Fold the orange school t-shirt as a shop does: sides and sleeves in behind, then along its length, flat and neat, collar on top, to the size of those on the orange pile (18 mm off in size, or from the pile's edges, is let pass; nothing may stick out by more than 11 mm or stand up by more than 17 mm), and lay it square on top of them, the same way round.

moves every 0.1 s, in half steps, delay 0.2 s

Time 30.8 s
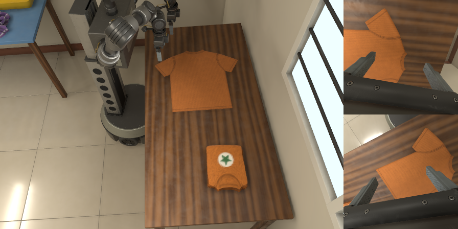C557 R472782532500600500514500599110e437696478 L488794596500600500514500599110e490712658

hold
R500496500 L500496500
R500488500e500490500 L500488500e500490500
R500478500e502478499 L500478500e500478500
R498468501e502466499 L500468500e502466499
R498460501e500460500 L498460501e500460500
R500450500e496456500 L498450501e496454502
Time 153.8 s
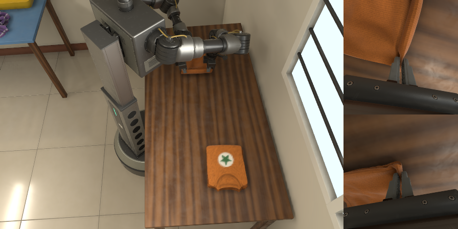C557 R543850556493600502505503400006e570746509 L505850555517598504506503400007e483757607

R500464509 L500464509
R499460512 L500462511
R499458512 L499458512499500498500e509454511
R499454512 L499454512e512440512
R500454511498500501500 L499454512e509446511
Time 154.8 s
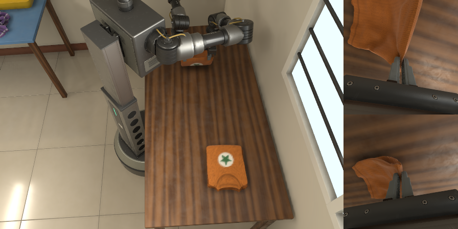C557 R543827561493600501505501400006e572731512 L505827560518598501506500400007e487734614

R499446513 L499446513499502503500e497442512
R499444513e497456508 L499444513e497430503
R499444512e495444509 L499446512e494434505
R500448509e494438507 L500446509
R500446509e492442506 L500446509
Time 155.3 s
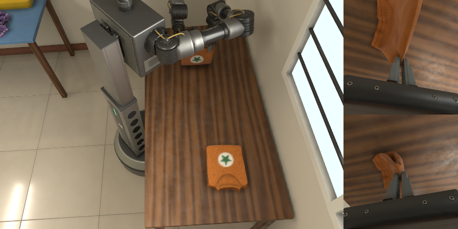C557 R543812565493600500505500400006e571720514 L505812564517599501505500400007e486718617

R500448509 L500450509
R500450509 L500450509
R501454506 L501452506
R499456503 L501456502
R499456503e492458497 L501458502501500502500e489452496
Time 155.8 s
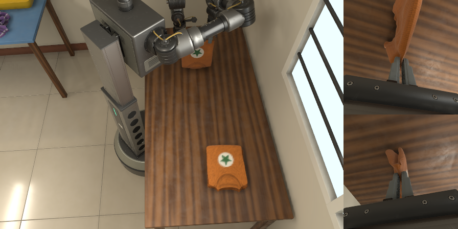C557 R543798568493600500505500400006e570707515 L505798567517599501505500400007e483705620

R501460502e488450499 L499460503e486440493
R501462502e490458498 L498462501e487450495
R500466500e493472494 L498466501e488464499
R501472502 L501472502
R500484500 L501484502
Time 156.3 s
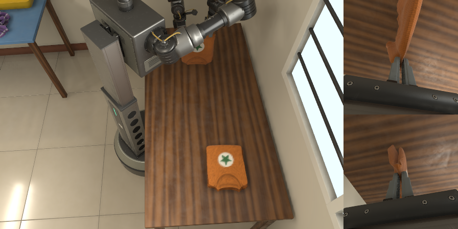C557 R543787568493600500505500400006e568696515 L505787567516599501505500400007e480692619

hold
hold
hold
hold
hold
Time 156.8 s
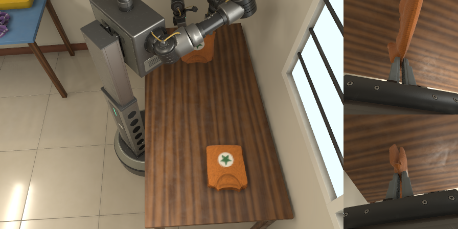C557 R543783568493600500505500400006e567694514 L505783567516599501505500400007e478689620

hold
hold
hold
hold
hold
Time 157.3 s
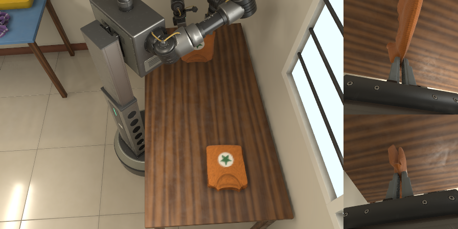C557 R543783568493600500505500400006e567694514 L505783567516599501505500400007e478689620

hold
hold
hold
hold
hold
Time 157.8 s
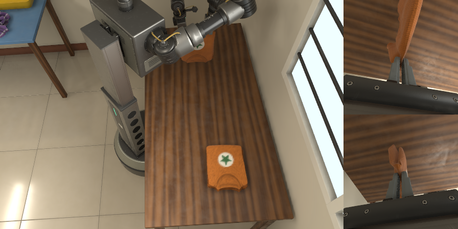C557 R543783568493600500505500400006e567694514 L505783567516599501505500400007e478689620

B495500500
B485500500
B472500500
B459500500
B449500500
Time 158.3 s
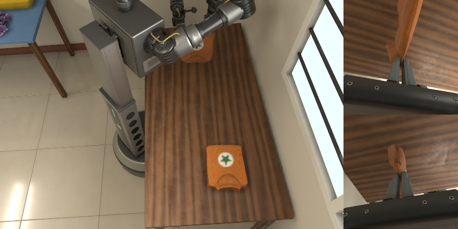C557 R541784567493600499505500400006e565694512 L504784566516599501505500400007e476689618

B442500500
B439500501
B438500501
B442500500
B447500500
